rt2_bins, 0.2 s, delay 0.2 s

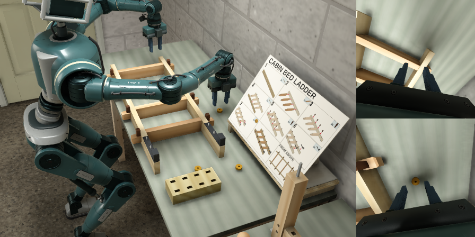R 613 -215 57, 0 0 -100, 100 0 0, 45. L 461 221 133, 0 0 -100, 97 25 0, 39. Base. Camera -19 -1388 964, 28 75 -60, 94 -35 0

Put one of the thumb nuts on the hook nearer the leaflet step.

0 128 128 128 128 128 128 151 128 128 128 128 128 128 164 128 128 128
